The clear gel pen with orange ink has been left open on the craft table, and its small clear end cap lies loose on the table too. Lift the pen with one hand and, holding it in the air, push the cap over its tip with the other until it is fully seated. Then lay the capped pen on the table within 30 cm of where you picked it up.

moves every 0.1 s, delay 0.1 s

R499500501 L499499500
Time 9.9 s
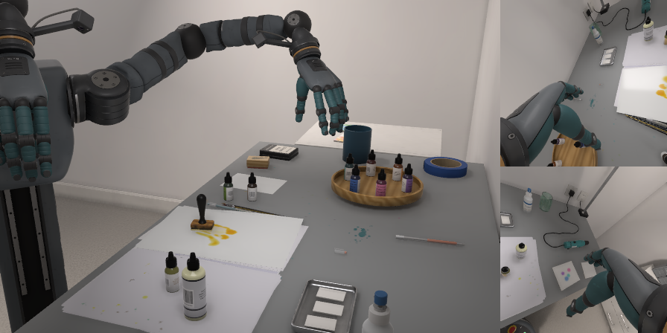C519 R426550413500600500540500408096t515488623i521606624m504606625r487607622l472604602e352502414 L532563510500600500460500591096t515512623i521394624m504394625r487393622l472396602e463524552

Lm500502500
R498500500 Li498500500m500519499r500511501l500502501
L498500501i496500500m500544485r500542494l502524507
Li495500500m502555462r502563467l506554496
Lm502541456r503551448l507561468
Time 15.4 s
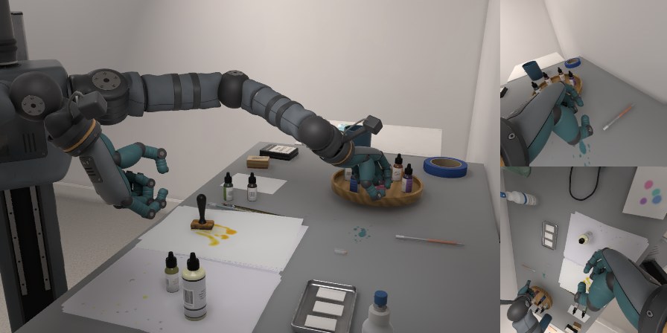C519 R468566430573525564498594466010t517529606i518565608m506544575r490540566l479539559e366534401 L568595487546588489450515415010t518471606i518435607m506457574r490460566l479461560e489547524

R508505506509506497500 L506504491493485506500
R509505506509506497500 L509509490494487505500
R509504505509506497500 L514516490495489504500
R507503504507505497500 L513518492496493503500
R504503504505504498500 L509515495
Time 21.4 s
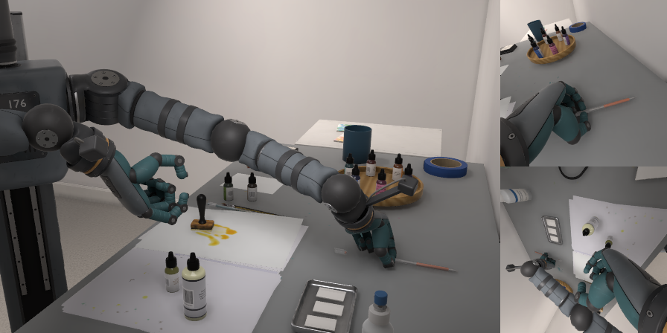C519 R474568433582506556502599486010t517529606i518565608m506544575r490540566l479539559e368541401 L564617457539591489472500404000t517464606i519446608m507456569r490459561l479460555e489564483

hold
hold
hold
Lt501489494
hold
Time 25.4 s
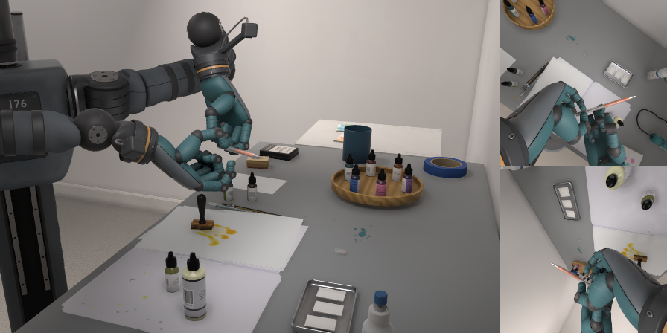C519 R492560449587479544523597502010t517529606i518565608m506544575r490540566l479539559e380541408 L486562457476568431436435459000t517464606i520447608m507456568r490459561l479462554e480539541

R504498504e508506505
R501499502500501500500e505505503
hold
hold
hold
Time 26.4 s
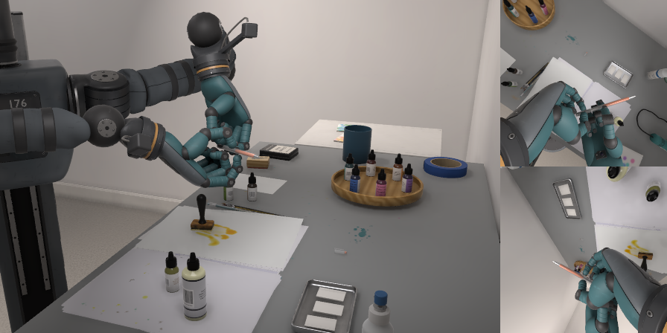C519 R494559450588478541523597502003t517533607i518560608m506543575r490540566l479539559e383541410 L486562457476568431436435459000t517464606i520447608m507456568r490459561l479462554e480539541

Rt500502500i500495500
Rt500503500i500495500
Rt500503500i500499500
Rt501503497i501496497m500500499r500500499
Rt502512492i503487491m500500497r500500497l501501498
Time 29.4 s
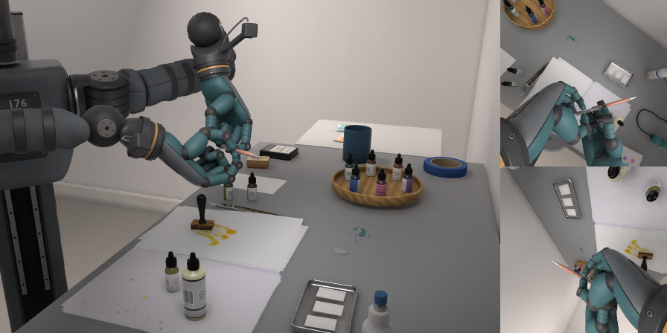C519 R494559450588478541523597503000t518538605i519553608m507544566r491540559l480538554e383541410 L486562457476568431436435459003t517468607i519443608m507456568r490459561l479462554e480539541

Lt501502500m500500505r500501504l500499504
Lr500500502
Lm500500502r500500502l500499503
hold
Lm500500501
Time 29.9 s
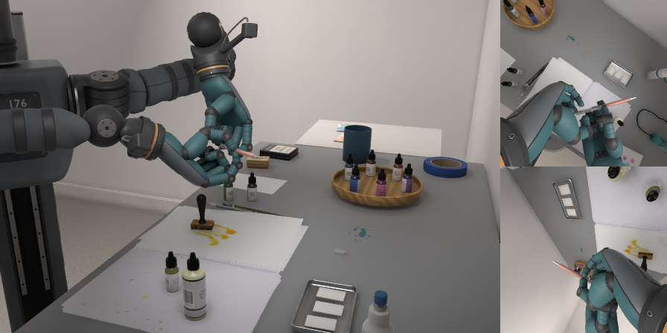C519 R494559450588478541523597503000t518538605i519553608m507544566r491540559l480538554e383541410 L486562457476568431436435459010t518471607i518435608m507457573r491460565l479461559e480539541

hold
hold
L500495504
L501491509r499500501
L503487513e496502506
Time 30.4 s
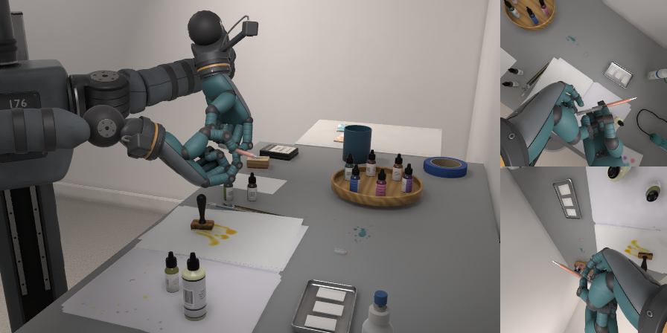C519 R494559450588478541523597503000t518538605i519553608m507544566r491540559l480538554e383541410 L487561458476568431436435459010t518471607i518435608m507457574r491460565l479461559e480538541

L505486514
L511491514503498499500
L518498512506496499500
L525510506510494499500e506494491
L531520500514493498500e510490485
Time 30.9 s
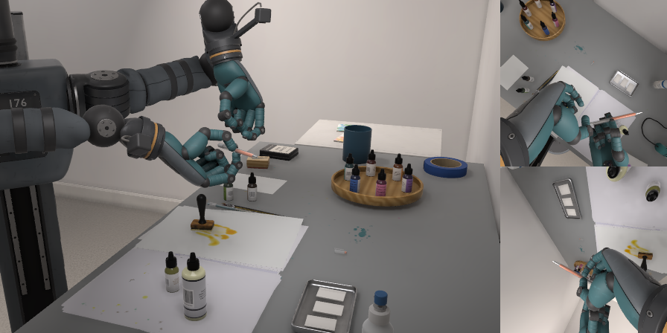C519 R494559450588478542523597502000t518538605i519553608m507544566r491540559l480538554e383541410 L494558465479572434437439452010t518471607i518435608m507457574r490460566l479461559e478538543

L533524497515492497500e513490479
L533525497515491497500e515496476
R498499501 L532524497514492497500e518509471
L530522497513493497500e519525467
L521518501509493498500e511518480
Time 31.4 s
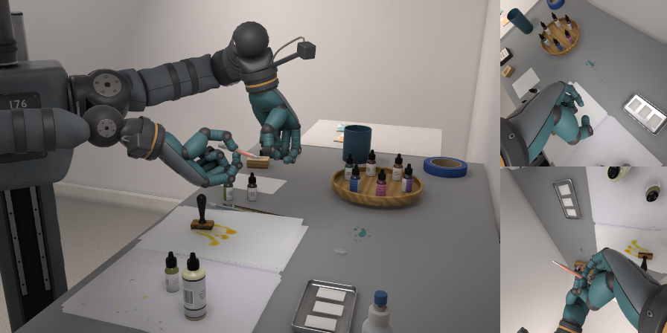C519 R494559450588478541523597503000t518538605i519553608m507544566r491540559l480538554e383541410 L513572464491589455444458429010t518471607i518435608m507457574r490460566l479461559e486536531

L511511503505495499500e502494493
L505503500503498498500e499479495
L503503498503499499500e499480494
L504505498503499499500e499484494
L505505500503499499500e499486494
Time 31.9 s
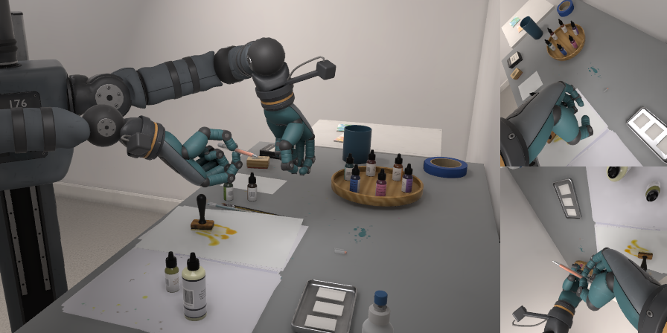C519 R494559450588478542523597502000t518538605i519553608m507544566r491540559l480538554e383541410 L520577464495593463448466422010t518471607i518435608m507457574r490460566l479461559e488534524

L505504500502498500500e499487494
L504504500502498499500e500488491
L504504501503498499500e500489491
L505504501503499499500e500490490
L511508500505497499500e499483482
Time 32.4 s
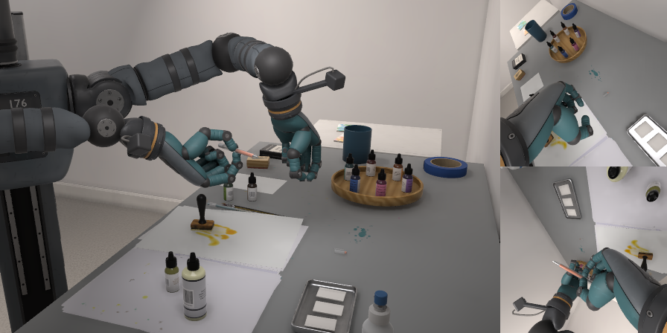C519 R494559450588478541523597503000t518538605i519553608m507544566r491540559l480538554e383541410 L523580463497595469450471418010t518471607i518435608m507457574r490460566l479461559e487527521

L520515499510495499500e499475464
L526521497513493498500e501480449
L528525497514492497500e503496443
L526530499513493497500
L518535503511495497500
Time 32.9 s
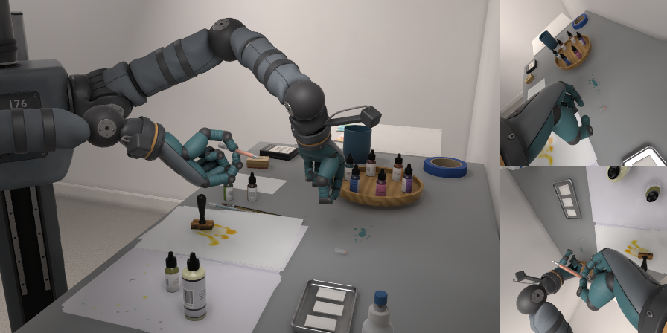C519 R494559450588478541523597503000t518538605i519553608m507544566r491540559l480538554e383541410 L537591462503599489459491409010t518471607i518435608m507457574r490460566l479461559e488519500

L509535506508496498500
L501526507
L497514505501499499500
L496505504
hold
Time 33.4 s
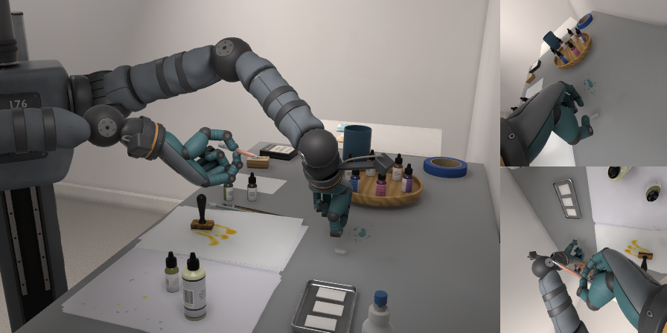C519 R494559450588478542523597503000t518538605i519553608m507544566r491540559l480538554e383541410 L540605465505600499464501407010t518471607i518435608m507457574r490460566l479461559e489527488

hold
hold
R498499501 L499501501
Re501506501 L498506501e500508497
Re501509501 L498511501e500514498
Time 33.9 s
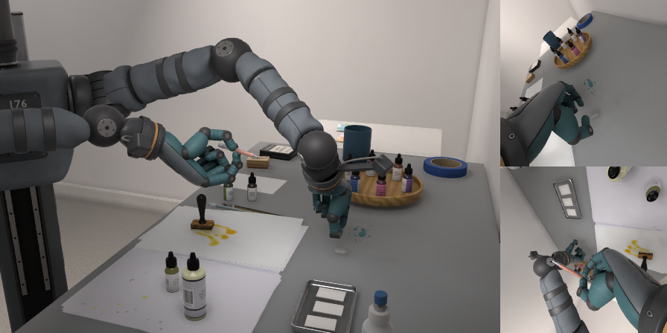C519 R494559450588478541523597503000t518538605i519553608m507544566r491540559l480538554e383541410 L540606465505600499464501407010t518471607i518435608m507457574r490460566l479461559e489527488

Re501510502 L499513501e500517498
Re501510502 L499513501e500517498
Re502510502 L498512500e500515498
R498500501e502508502 L498508500e500512498
L498504501
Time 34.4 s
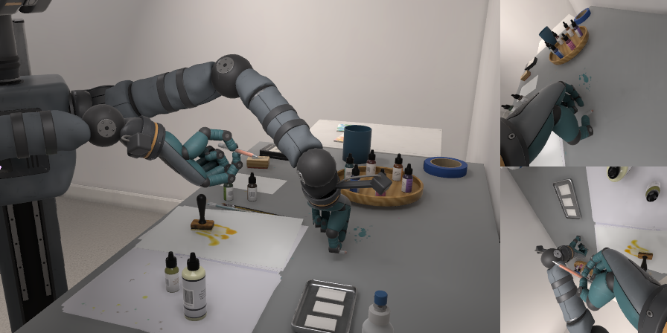C519 R494559450588478541523597503000t518538605i519553608m507544566r491540559l480538554e383545410 L540613465505600499464501407010t518471607i518435608m507457574r490460566l479461559e489534488

hold
hold
hold
L499503500
L500506500
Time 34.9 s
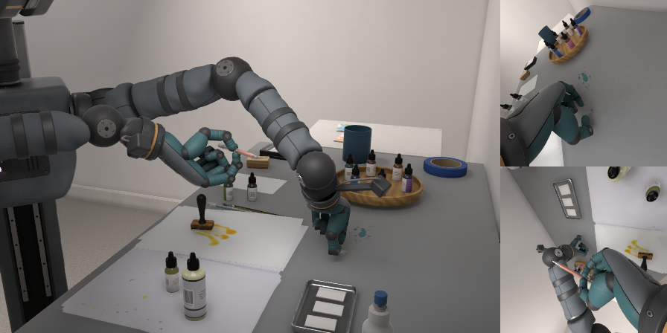C519 R494559450588478541523597503000t518538605i519553608m507544566r491540559l480538554e383546411 L540614465505600499464501407010t518471607i518435608m507457574r490460566l479461559e489536488

L500507500500501500500
L499506501
R498499501 L498504501
L498503501
Li499500500
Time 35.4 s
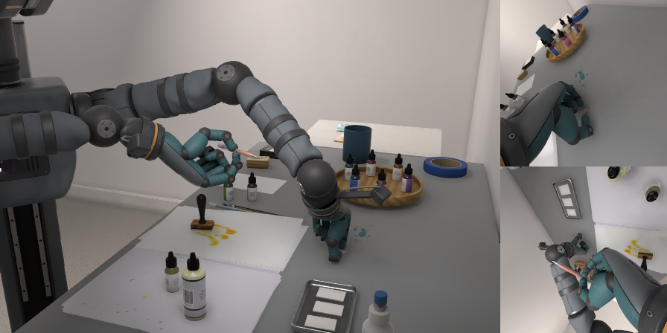C519 R494559450588478542523597503000t518538605i519553608m507544566r491540559l480538554e383546411 L541617465505600499463501407010t518471606i518435608m507457574r490460566l479461559e490537486

hold
hold
Lt500495500i501505500
hold
hold
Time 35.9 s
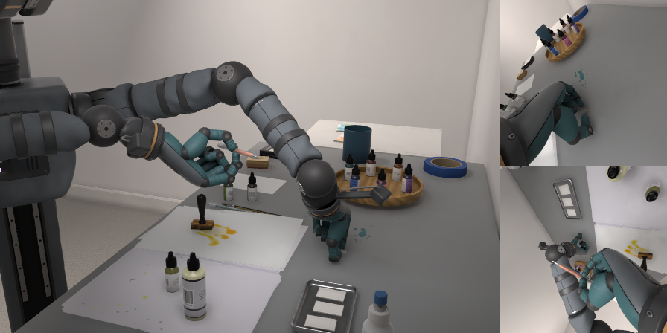C519 R494559450588478541523597503000t518538605i519553608m507544566r491540559l480538554e383546411 L541618464505600499463501407007t518469606i518438607m507457574r490460566l479461559e490538486

Li500504501
Lt500499501i500504501
Lt500499501i500504501
Lt500498501i500504501
Lt500501500i500500501
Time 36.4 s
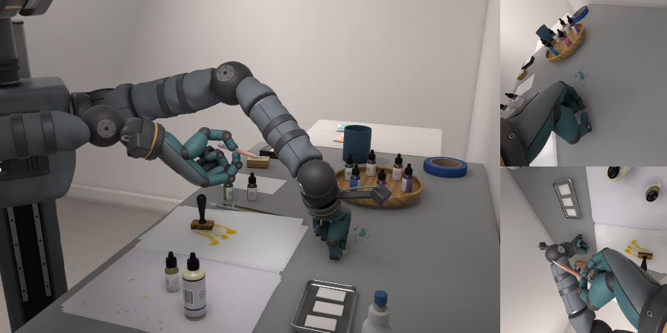C519 R494559450588478542523597503000t518538605i519553608m507544566r491540559l480538554e383546411 L541617465506600499463501407001t518465606i519443608m507457574r490460566l479461559e490538486

Lt501492495i502508495m500500499r500500498l500500499
Lt502483489i503516489m500500497r500500497l500500497
Lt503477485i504520485l501500497
Lt503481489i504518488m500500497r500500497
Lt503480489i504520487m500500497r500500497l501499498
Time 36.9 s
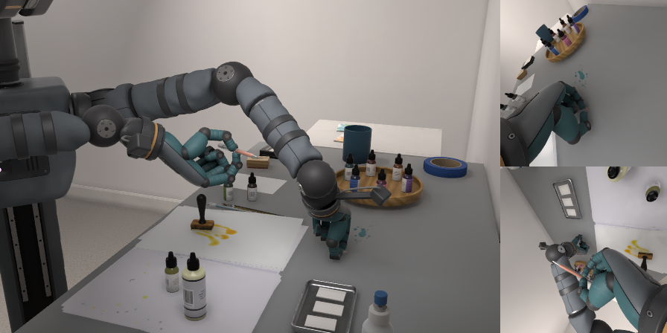C519 R494559450588478541523597503000t518538605i519553608m507544566r491540559l480538554e383546411 L541618465506600499463501407000t518463604i520444606m507457571r490460563l479461557e490538486

Lt503480488i504520486m500500497l501500498
Lt504479487i505521485m500500497r500500497l500500498
Lt504479486i505521484m500500497l500500498
Lt504478486m500500497r500499497l500500498
Ll501502500
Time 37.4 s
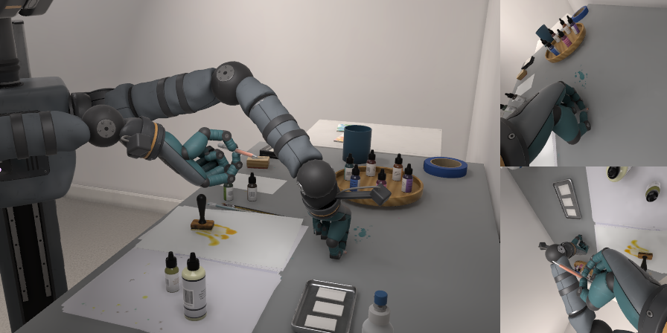C519 R494559450588478541523597503000t518538605i519553608m507544566r491540559l480538554e383546411 L541618465506600499463501407000t517463605i519444607m507456567r490460559l479460554e490538486

hold
hold
hold
hold
hold
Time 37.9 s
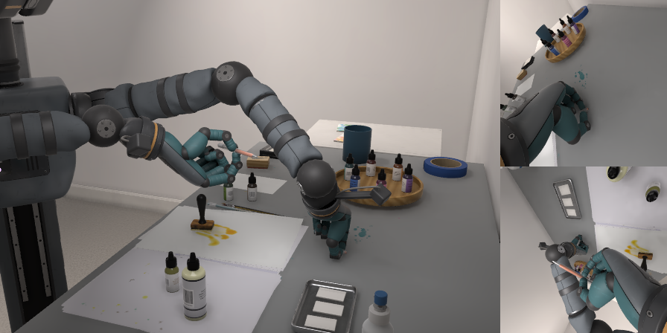C519 R494559450588478541523597503000t518538605i519553608m507544566r491540559l480538554e383546411 L541618465506600499463501407000t517463605i519444607m507456565r490460558l479462554e490538486

hold
hold
hold
hold
R499499500499500500500 L498496501
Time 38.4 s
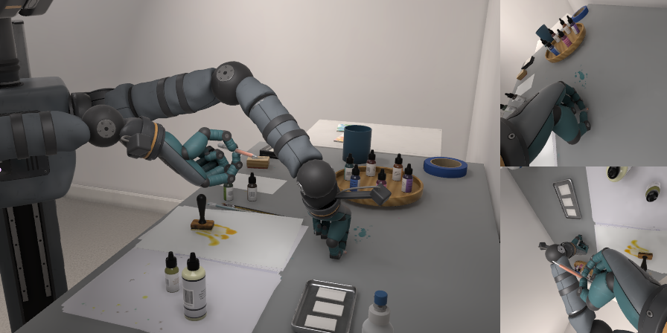C519 R494559450588478541523597503000t518538605i519553608m507544566r491540559l480538554e383546411 L541618465506600499463501407000t517463605i519444607m507456565r490460558l479462554e490538486

R498498500498500499500 L498489501499500500500
R497496499496499498500 L497477500498501500500
R495496498495499498500 L495465498497502499500
R495495497494500498500 L493456496494504499500
R495494497492500497500 L492453493491506498500
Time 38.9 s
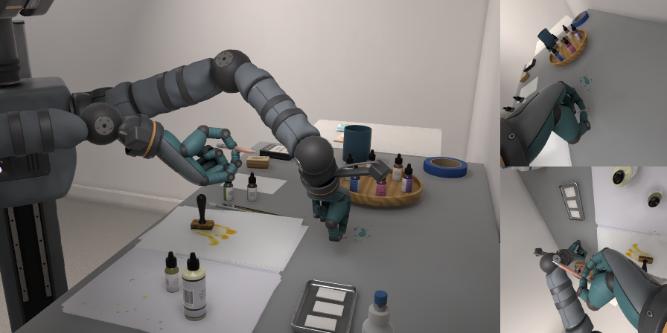C519 R493558449588479544525597497000t518538605i519553608m507544566r491540559l480538554e382545410 L540606463506600495461498408000t517462605i519444608m507456565r490460558l479462554e489533491

R496494497492499497500 L490452491489508498500
R496495496492499497500 L488453488488509498500
R495495496492499497500 L486455485487509498500
R495494496492499497500 L484457482487509498500
R496494496492499497500 L482460479487509497500
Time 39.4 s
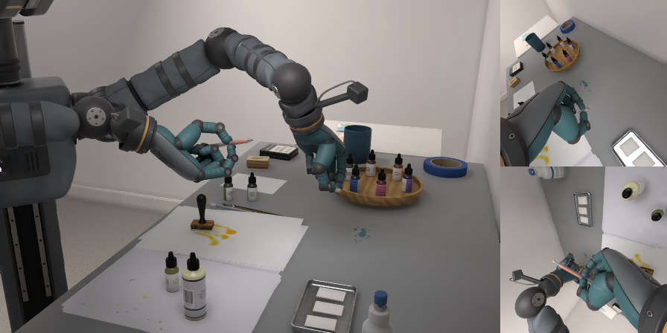C519 R492555447586482548530594482000t518538605i519553608m507544566r491540559l480538554e380542409 L534580456507596472446479418000t517462605i519444608m507456565r490460558l479462554e485524507

R496494497492499497500 L481462477486510497500
R495495497492500497500 L481463476486510498500
R495495496492500497500 L481463477486510498500
R496494496493499497500 L481463476486510497500
R496494496493499497500 L481464476486510497500
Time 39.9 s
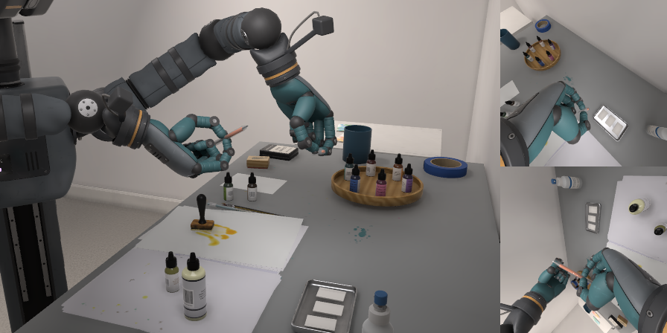C519 R490552444584485552535588469000t518538605i519553608m507544566r491540559l480538554e378538409 L524559442504584447431463437000t517462605i519444608m507456565r490460558l479462554e482520514

R496494496492499497500 L481464476486510498500
R496494496492499497500 L481463476486510498500
R496493496492499497500 L481464476486510497500
R496493496492500497500 L481464476486510497500
R497492495492500497500 L481464476485510498500
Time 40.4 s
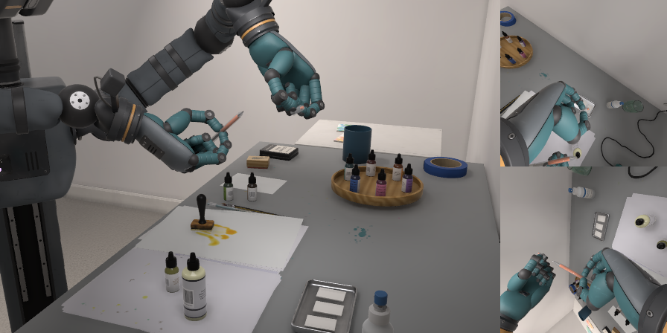C519 R489549441582488555541580457000t518538605i519553608m507544566r491540559l480538554e375536408 L514538427495568426419454463000t517462605i519444608m507456565r490460558l479462554e480517515

R498491494493499497500 L481466477486510498500
R501488491494499498500 L479472481487509498500
R504487490496500498500 L478479487488508498500
R504489493498500499500 L483493498492505499500
R502493496 L489505506
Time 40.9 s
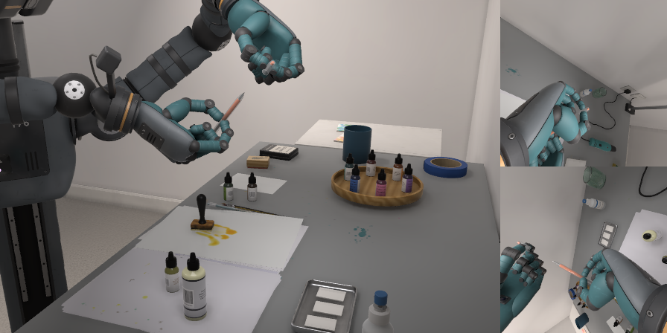C519 R490543437581491557544573448000t518538605i519553608m507544566r491540559l480538554e375534408 L503523416484549414414451489000t517462605i519444608m507456565r490460558l479462554e479516514

R501497499 L494506506
hold
R498499500
hold
hold
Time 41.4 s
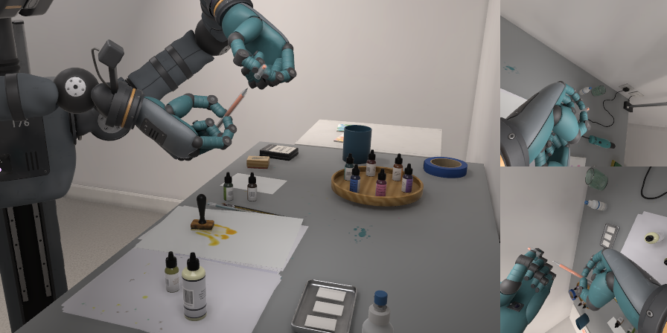C519 R491542436581491557544573448000t518538605i519553608m507544566r491540559l480538554e375534409 L501525418483548414414451490000t517462605i519444608m507456565r490460558l479462554e480518517

hold
L499500501
hold
hold
L499499501
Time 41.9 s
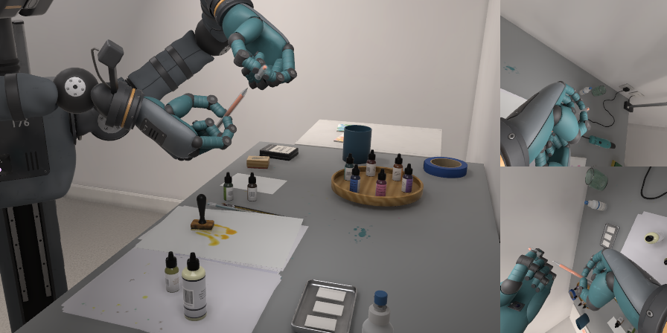C519 R491542436581491557544573448000t518538605i519553608m507544566r491540559l480538554e375534409 L501525418483548414414451489000t517462605i519444608m507456565r490460558l479462554e480518517

hold
hold
L497502502499499500500
L494504503498498500500
L493505505498498501500
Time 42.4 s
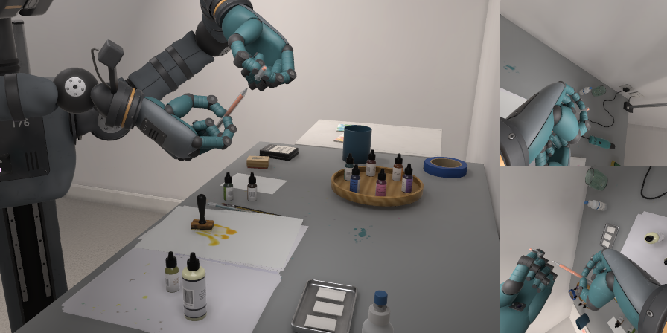C519 R491542436581491557544573448000t518538605i519553608m507544566r491540559l480538554e375534409 L501525418484547413414450489000t517462605i519444608m507456565r490460558l479462554e480519518

L493505505498498501500
L493506505
L494506506
L495506506
L495505505
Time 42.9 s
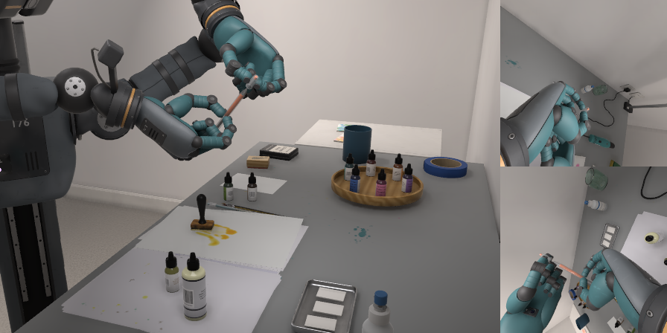C519 R491542436581491557544573448000t518538605i519553608m507544566r491540559l480538554e375534409 L498529421485545412415449488000t517462605i519444608m507456565r490460558l479462554e481522521

L494505505
L494506506
L494506506
L495505506
L494506506
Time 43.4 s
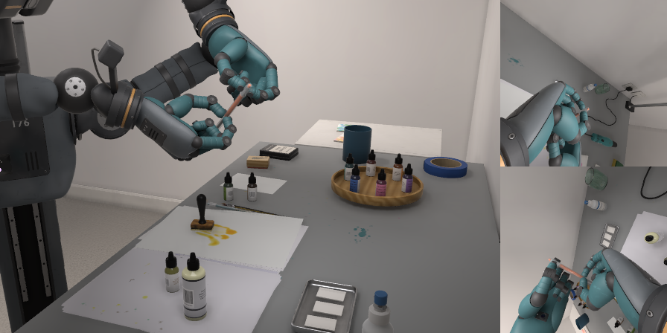C519 R491542436581491558544574449000t518538605i519553608m507544566r491540559l480538554e375534409 L496532424486544412415449488000t518462605i519444608m507456565r490460558l479462554e482526523

L494507506
L495506504
hold
hold
hold
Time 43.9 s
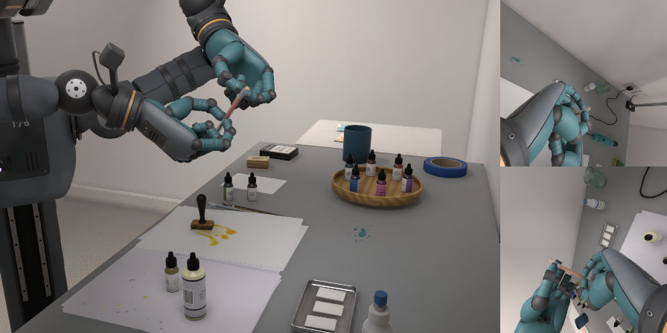C519 R491543437581492558544574449000t516538605i519553608m507544566r491540559l480538554e375534409 L495533425486544411414449489000t520463606i519444608m507456565r490460558l479462554e483528525

L498504502500500500500
L498504502498500499500
L498504502498500498500
L498504502498500498500
L497505502
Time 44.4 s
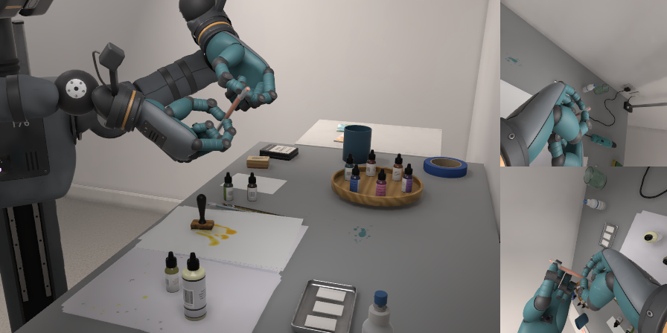C519 R491543437581492558544574449000t516538605i519553608m507544566r491540559l480538554e375534409 L495533425487542410413451490000t520463606i519445608m507456565r490460558l479462554e484531525

L497506503
hold
hold
hold
L498501499
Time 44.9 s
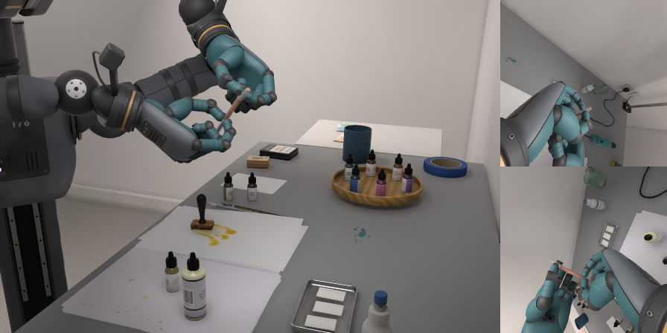C519 R491543437581492558544574449000t516538605i519553608m507544566r491540559l480538554e375534409 L495534425487541410413452491000t521463606i519445607m507456565r490460558l479462554e484533526

L500498497
L501497497
L502496497
L501496498
hold
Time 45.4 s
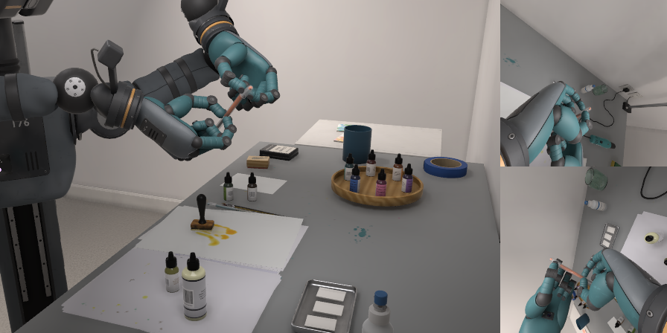C519 R491542436582491557544574449000t517538605i519553608m507544566r491540559l480538554e375534409 L496533424487541410413451490000t521463606i519445607m507457565r490460558l479462554e484530525

hold
hold
L498500501496499497500
L498501501494499495500
L497504503495500496500
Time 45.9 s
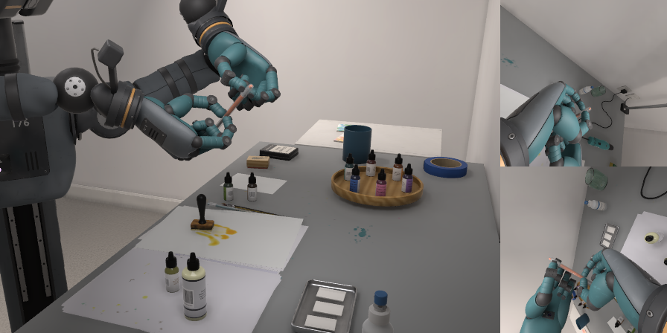C519 R491542436581491557544574449000t517538605i519553608m507544566r491540559l480538554e375534409 L496533424489538408412453491000t520463606i519445607m507457565r490460558l479462554e484531525

L496505504
L495507505
L495508505
L495507504
hold
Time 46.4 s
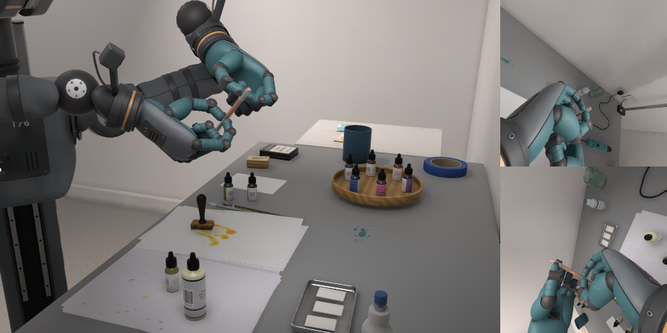C519 R491544437581492558544574449000t516538605i519553608m507544566r491540559l480538554e375534409 L495534425490535407411456493000t521463607i519445607m507457565r490460558l479462554e486538526

hold
L498502499
L500498497
L501495497
L501494497
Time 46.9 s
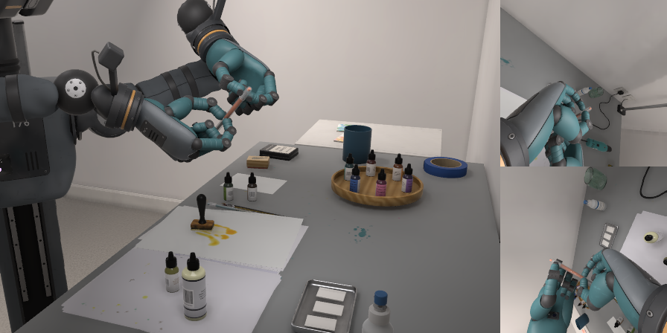C519 R491543436582491557544574449000t517538605i519553608m507544566r491540559l480538554e375534409 L496533424489536407411455493000t521463607i519445607m507457565r490460558l479462554e485536526

L500496498
L499497499
hold
hold
Rt502517489i503483487l500499500
